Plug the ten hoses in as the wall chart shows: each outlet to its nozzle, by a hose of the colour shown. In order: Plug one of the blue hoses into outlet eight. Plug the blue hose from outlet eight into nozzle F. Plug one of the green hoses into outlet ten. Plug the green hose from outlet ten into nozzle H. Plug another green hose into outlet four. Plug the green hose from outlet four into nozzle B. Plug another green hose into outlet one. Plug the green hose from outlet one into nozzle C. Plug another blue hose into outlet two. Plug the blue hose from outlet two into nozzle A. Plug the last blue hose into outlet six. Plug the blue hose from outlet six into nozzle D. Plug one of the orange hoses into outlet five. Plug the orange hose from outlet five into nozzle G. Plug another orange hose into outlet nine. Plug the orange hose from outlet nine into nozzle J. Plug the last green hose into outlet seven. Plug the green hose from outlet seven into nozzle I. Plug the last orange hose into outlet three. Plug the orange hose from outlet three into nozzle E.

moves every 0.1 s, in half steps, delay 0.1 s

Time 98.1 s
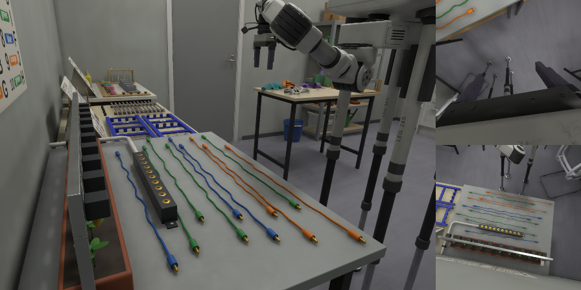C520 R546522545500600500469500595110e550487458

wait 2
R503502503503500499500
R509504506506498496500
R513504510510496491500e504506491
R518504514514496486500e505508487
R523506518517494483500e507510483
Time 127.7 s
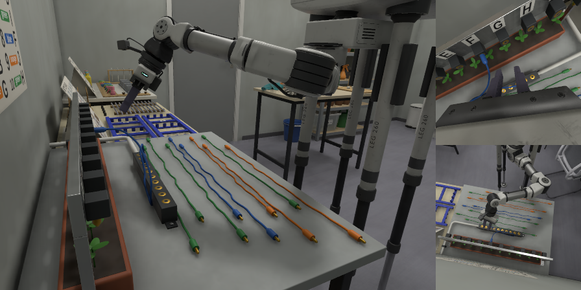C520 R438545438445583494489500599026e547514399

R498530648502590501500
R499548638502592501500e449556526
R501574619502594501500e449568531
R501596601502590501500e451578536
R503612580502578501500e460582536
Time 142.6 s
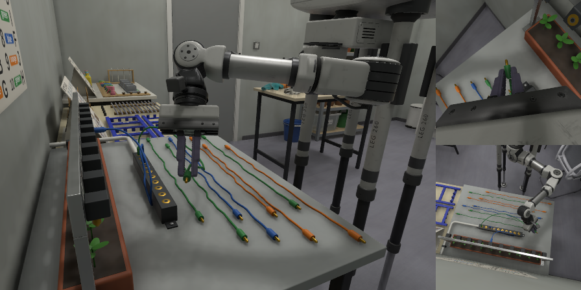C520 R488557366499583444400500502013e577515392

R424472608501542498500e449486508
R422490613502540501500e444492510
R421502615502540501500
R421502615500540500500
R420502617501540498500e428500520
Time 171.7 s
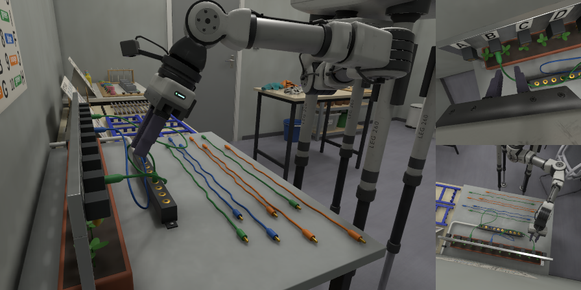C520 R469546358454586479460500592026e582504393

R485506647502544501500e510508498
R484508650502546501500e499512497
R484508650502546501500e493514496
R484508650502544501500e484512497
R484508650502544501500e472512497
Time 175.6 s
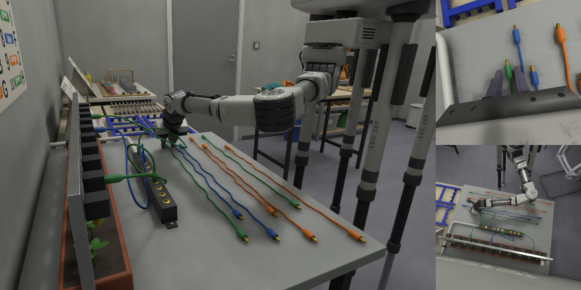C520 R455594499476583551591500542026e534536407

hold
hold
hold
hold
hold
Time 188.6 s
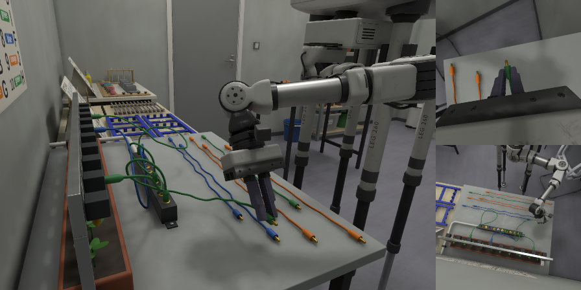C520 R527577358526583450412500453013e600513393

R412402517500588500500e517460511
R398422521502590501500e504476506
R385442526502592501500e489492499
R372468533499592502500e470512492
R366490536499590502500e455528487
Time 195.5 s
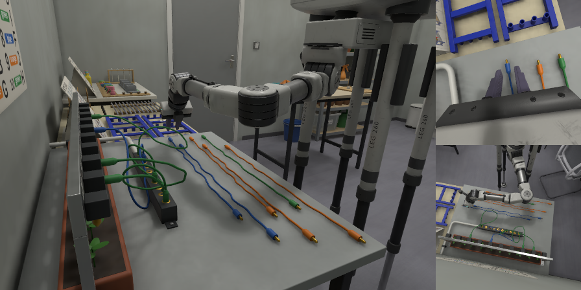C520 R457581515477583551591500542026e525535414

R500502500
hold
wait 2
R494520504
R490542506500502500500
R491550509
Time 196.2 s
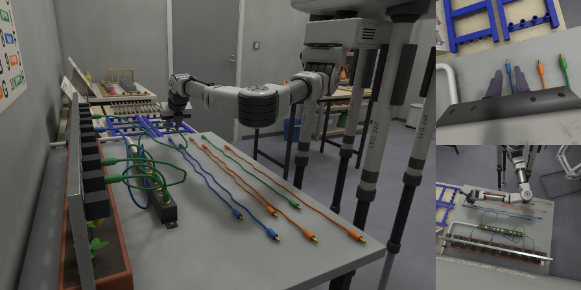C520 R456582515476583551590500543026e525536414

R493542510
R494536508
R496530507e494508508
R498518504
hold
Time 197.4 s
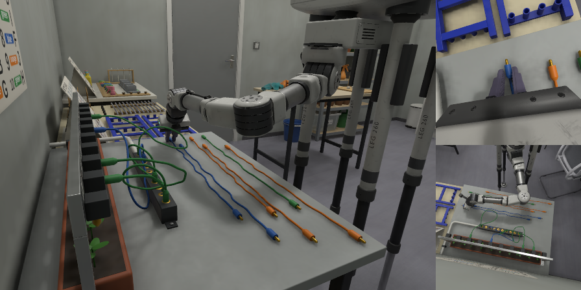C520 R454594517477583551591500542014e523541417

hold
hold
R503476495
R507446486498502499500
R514408471492506503500
R523388458484512505500e510418480
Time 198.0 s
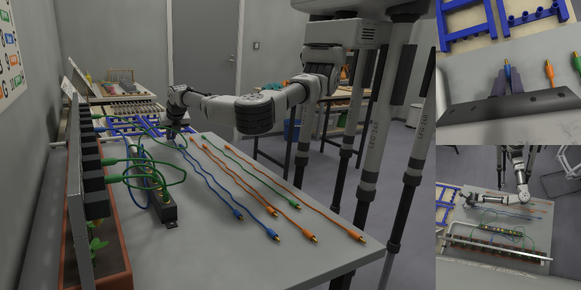C520 R455589516477583551591500541013e524539416

R529376445471520508500
R535378433462526510500e520382483
R546394416452530512500e530386484
R555414398447534512500e549394477
R563454382447534512500e570420466
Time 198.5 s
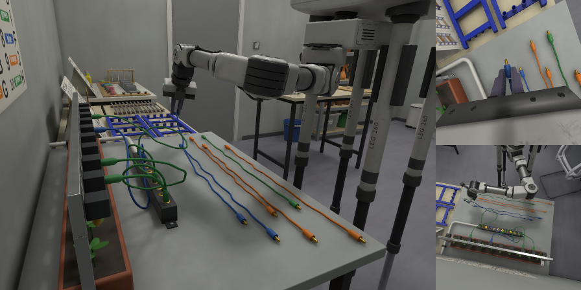C520 R463560501477592531596516523013e529515411

R566494370449534513500e588448457
R565522365452532512500e598470455
R560528360453530510500e606478457
R549524357452530512500e613480462
R533510351452532512500e615480470
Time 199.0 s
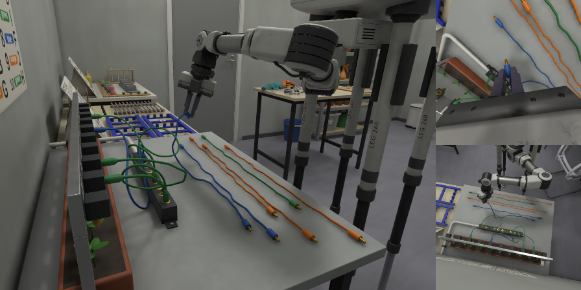C520 R479558470471596497595529486013e551502400

R514492349452532512500e610478481
R498478350452530512500e602478488
R484466352454528513500e591480496
R474462353454528513500e583486499
R469476355454530513500e574498499
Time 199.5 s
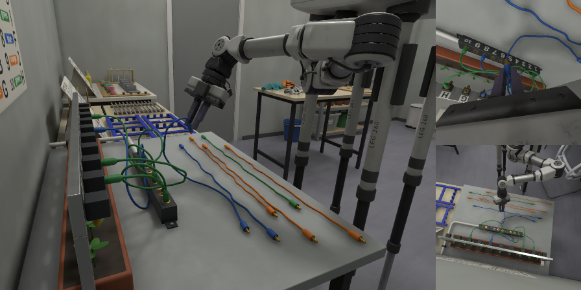C520 R482555432456585469583525450013e578497395

R468500362451532514500e564514496
R472546381451532514500
R475582407455528514500
R472592435468522511500
R468580453481514506500
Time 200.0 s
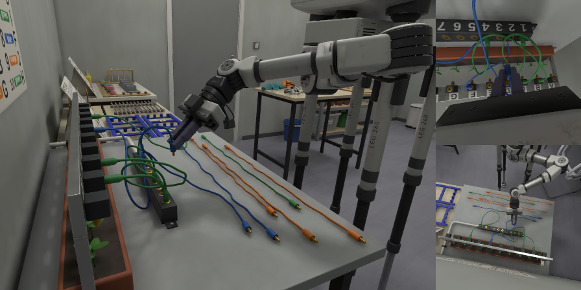C520 R475560400438563453564505424012e592504394

R467562468491508505500
R469548478
R480528486
R489512495500500500500
R498504499
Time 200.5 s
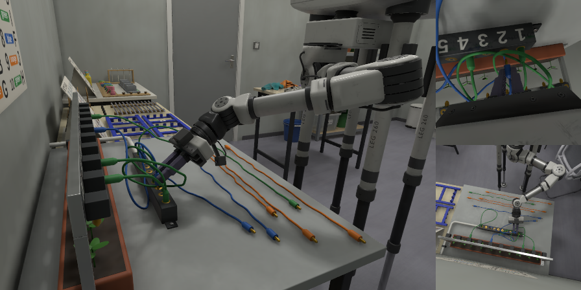C520 R468575392433556452559500419013e589516391

hold
hold
hold
hold
hold
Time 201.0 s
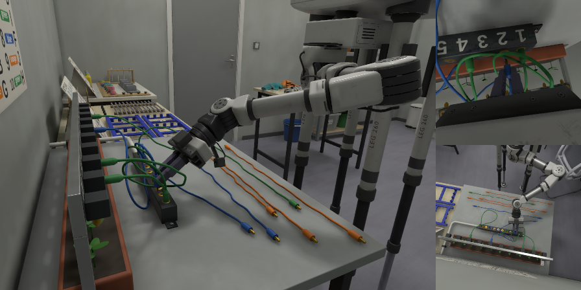C520 R468575392433556452559500419012e589516391

hold
hold
R506510505499500502500
R517518511498500504500
R529516514
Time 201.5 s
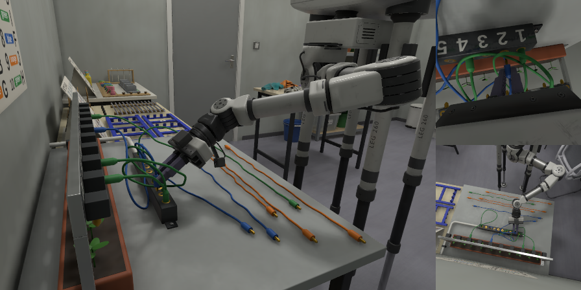C520 R468576392433556451559500419012e589517391

R532504516
hold
R504498502
R487498494
R480494490
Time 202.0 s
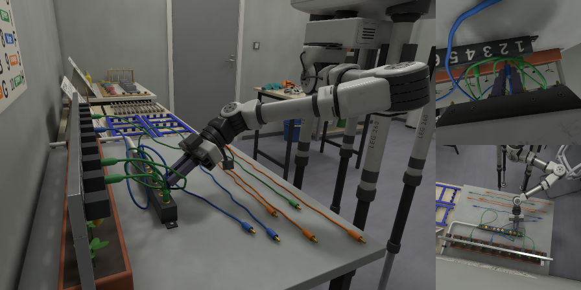C520 R473577395432555451559500419012e593519392

R481492493
R489494495
hold
hold
hold
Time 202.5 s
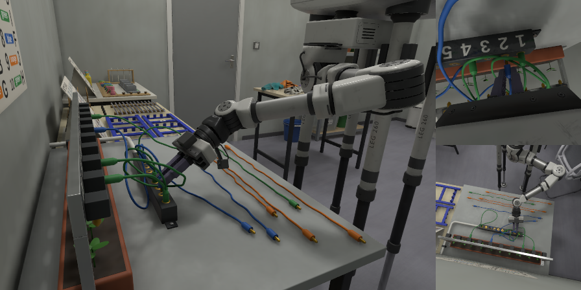C520 R470576393432555451559500419012e591518391

hold
hold
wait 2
R500504500
R502508501501500498500
R501514503502500496500
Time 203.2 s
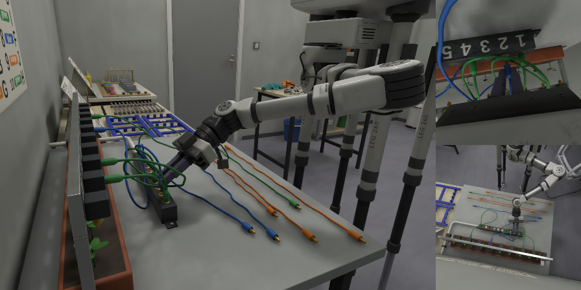C520 R470576393432555451559500419012e591518391

R500518500
R500518500
R500518500
R500520500
R500522500
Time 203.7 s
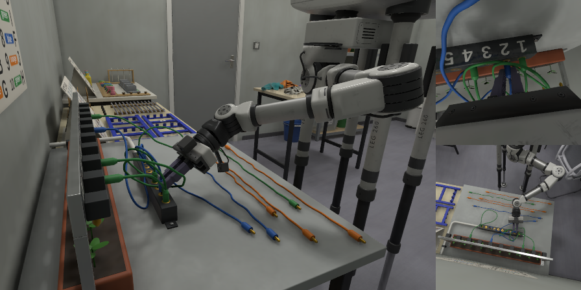C520 R470579393433555451559500419012e590520391

R500522500
R500526500
R500526500
hold
R500520500
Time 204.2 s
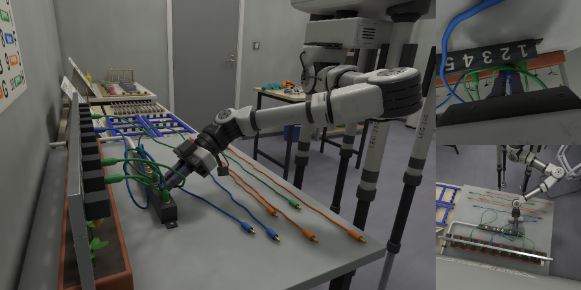C520 R470581393432554451559500419012e590522391

hold
R500522500
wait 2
R500504500502500496500
R500504500503500495510
R502504501503500495509
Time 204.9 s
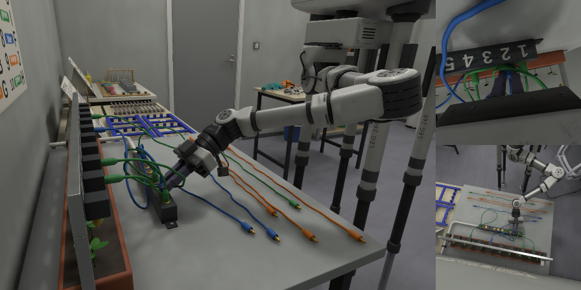C520 R470581393432554451559500419012e590522391

hold
hold
hold
hold
R502498501
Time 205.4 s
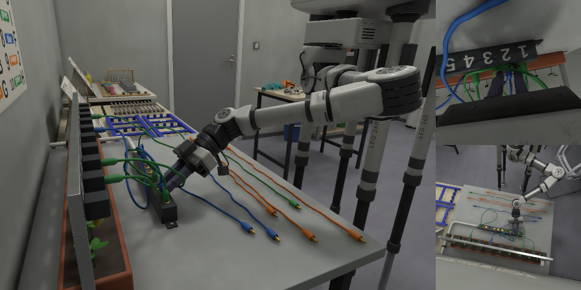C520 R470581393433556451558499419021e590521391

R513482509
R529462519502498501505
R545440527511488505500
R552430526522476511500
R543436512536456518500
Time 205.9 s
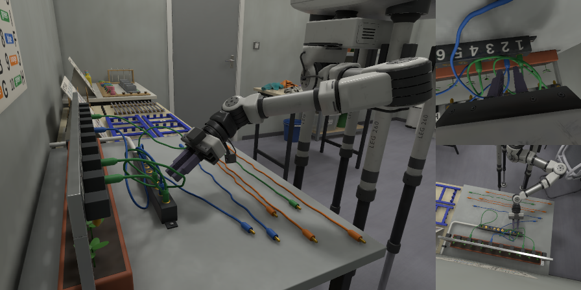C520 R477573397434557451563505422021e594517392

R530452497550440525500
R523462489557432528500
R522462486559430529500
R524460487556428530500
R523462489555426529500
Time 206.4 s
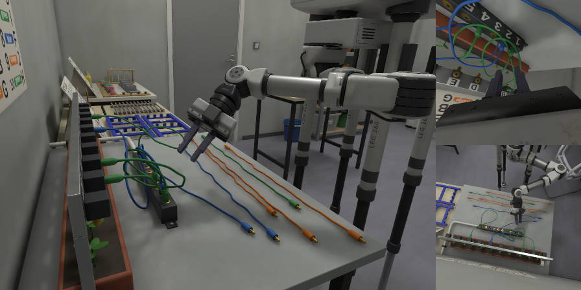C520 R485561396448567447585546475026e598523392

R521462488548424530500e472530497
R522460486543420530500e470520497
R525464486539418530500e468512497
R530468484534416530500e481476497
R534478481531414531500
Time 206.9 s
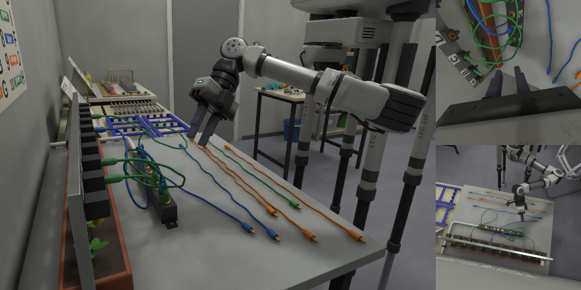C520 R490552393463576446564562544026e592530391

R537482478529412532500
R540498477526412533500
R538504477523412531500
R537514478518410531500
R536524482516410530500
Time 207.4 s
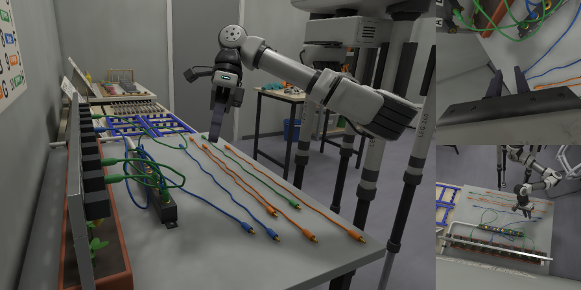C520 R501549387484583446487553584026e589533392

R530534484512408530500
R528538485508408529500
R526542488503408530500
R525542490498408530500
R523542489494408530500
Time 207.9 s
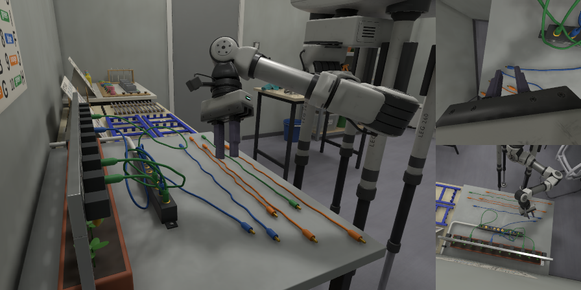C520 R508558384505585448419533548026e589531391

R524540487488410530500
R524542487486410529500
R523542489484410528500e488362505
R523550489485414526500e474298521
R528550485484424523500e473374518
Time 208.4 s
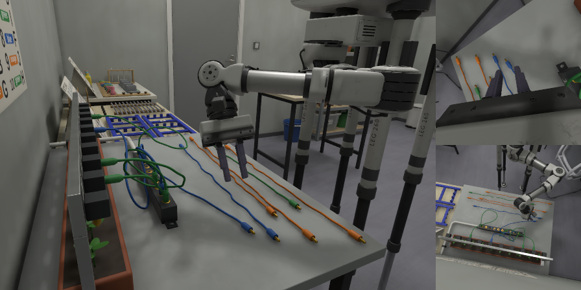C520 R514569381524583450405511472026e588520391

R519560489492450516500e491496505
R510550489498478508500
R506534492499494502500
R504516497499498502500
hold
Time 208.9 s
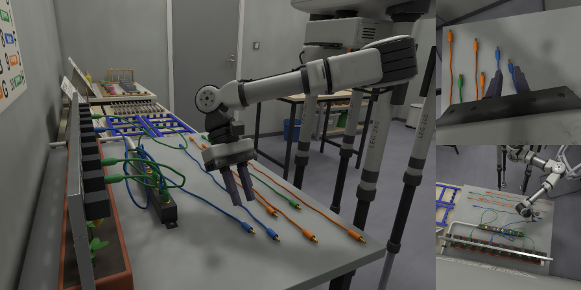C520 R518581378532583454417500444026e585507392

hold
hold
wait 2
R502522492
R503544486500498500500
R503552484
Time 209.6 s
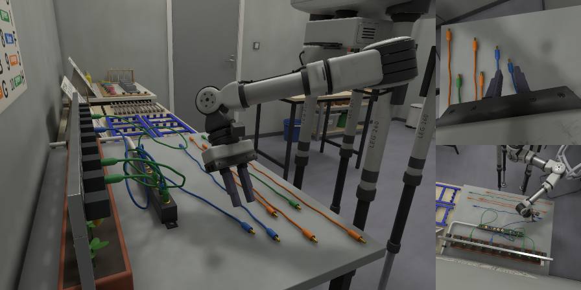C520 R518582378531583454417500444026e585508392

R504544488e499518497
R504536491
R504530493
R502518496
hold
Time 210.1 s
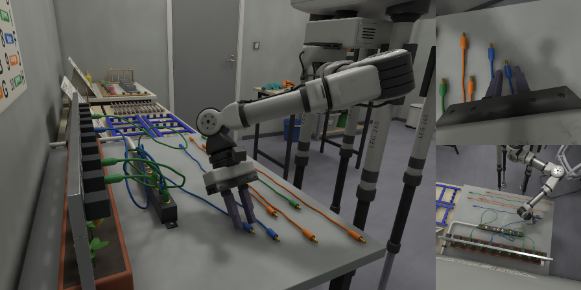C520 R519593375532583454418500443026e584514391

R503502499500500500474
hold
hold
hold
R500502500
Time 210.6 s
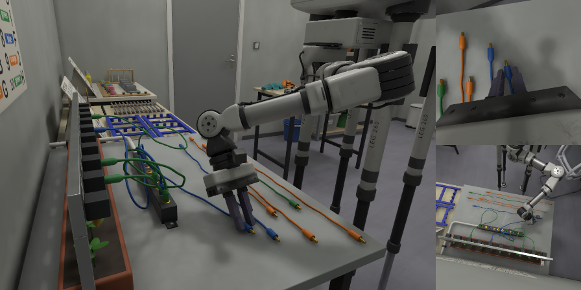C520 R519594375532583454418500443013e584514391

hold
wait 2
R496476504
R489446508500504500500
R480410504500518500500e505444509
R470390492500538500500e518430513
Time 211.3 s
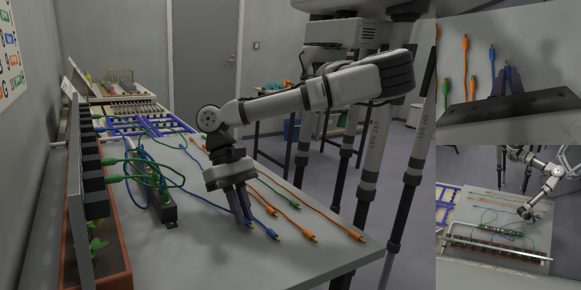C520 R518589375531583454417500444013e585512392

R461378472500566500500e544422519
R452380452502588501500e567434522
R445390439500600500500e574454521
R439404434500602500500e568478516
R431432428499600502500e550508507
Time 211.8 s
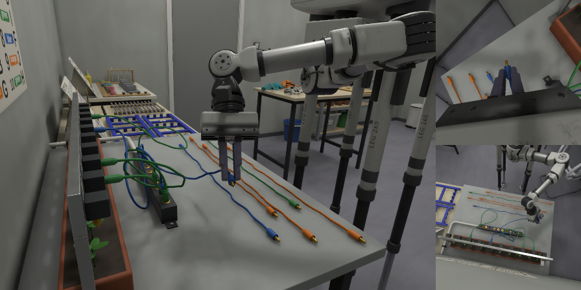C520 R508560367500583445400500499013e596496396

R425456421501598503500e525534495
R424482415499592502500e499554484
R423496413499588502500e478570478
R425510421499574502500e447568476
R426518432501556503500e427558480
